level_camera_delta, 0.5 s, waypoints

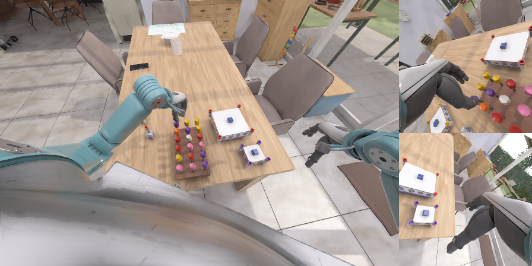R 349 383 192, 0 100 0, 37 0 93, 96, tips 15 -12 123, 21 106 124, 4 106 125. L -81 434 374, 0 100 0, -32 0 -95, 51, tips 15 -14 124, 21 -80 125, 4 -81 125. Base. Head 22 57. Camera 672, 0 84 54, 100 0 0

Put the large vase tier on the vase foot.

R500500500 L404541558500488500473t501477496i500517498m500511499 B500500500 E499500
